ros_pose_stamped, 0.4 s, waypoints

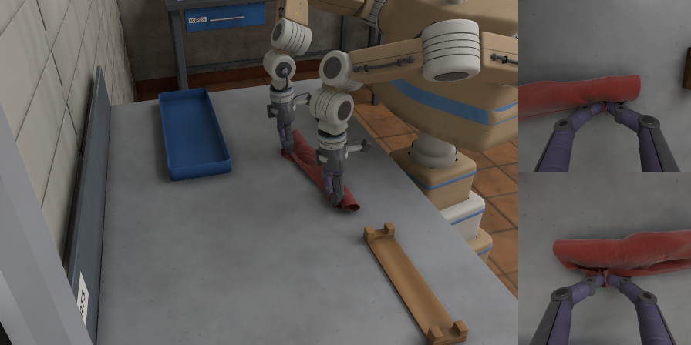R 422 -119 18, -7 2 -100, 21 98 0, 1, tips 0 -8 145, 0 10 145. L 437 130 21, -7 1 -100, 22 98 -1, 1, tips 0 10 145, 0 -8 145. Base. Camera 940 842 679, -34 -75 -56, -90 43 -4
right_pose: {position: {x: 0.4224, y: -0.1194, z: 0.0184}, orientation: {x: -0.108, y: -0.994, z: -0.006, w: 0.034}}
right_gripper: {position: 0.0011}
right_thumb: {thumb_x: 0.0000, thumb_y: -0.0080, thumb_z: 0.1448}
right_index: {index_x: 0.0000, index_y: 0.0096, index_z: 0.1451}
left_pose: {position: {x: 0.4372, y: 0.1302, z: 0.0205}, orientation: {x: -0.110, y: -0.993, z: 0.000, w: 0.033}}
left_gripper: {position: 0.0008}
left_thumb: {thumb_x: 0.0000, thumb_y: 0.0097, thumb_z: 0.1449}
left_index: {index_x: 0.0000, index_y: -0.0076, index_z: 0.1447}
base: {forward: 0.0000, left: 0.0000, turn_left: 0.000}

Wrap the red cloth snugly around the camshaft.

right_pose: {position: {x: 0.4219, y: -0.1269, z: 0.0176}, orientation: {x: -0.110, y: -0.993, z: -0.004, w: 0.034}}
right_gripper: {position: 0.0774}
right_thumb: {thumb_x: 0.0000, thumb_y: -0.0424, thumb_z: 0.1464}
right_index: {index_x: 0.0000, index_y: 0.0524, index_z: 0.1449}
left_pose: {position: {x: 0.4380, y: 0.1382, z: 0.0166}, orientation: {x: -0.110, y: -0.993, z: -0.004, w: 0.034}}
left_gripper: {position: 0.0546}
left_thumb: {thumb_x: 0.0000, thumb_y: 0.0325, thumb_z: 0.1461}
left_index: {index_x: 0.0000, index_y: -0.0390, index_z: 0.1462}
